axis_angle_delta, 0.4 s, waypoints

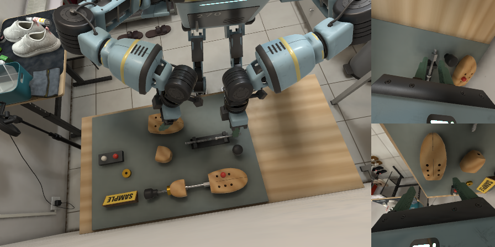R 498 -247 120, -1 -46 -89, 98 15 -9, 94. L 554 1 66, 29 3 -96, 95 10 29, 27. Base. Camera 793 -101 787, -35 -8 -93, 4 99 -10

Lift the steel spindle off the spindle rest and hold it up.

right position: 0.0 0.0 0.0; rotation: 0.68 0.35 0.65 0.1
left position: 1.1 0.2 -3.4; rotation: -0.15 0.99 0.03 2.9
base: 0.0 0.0 0.0
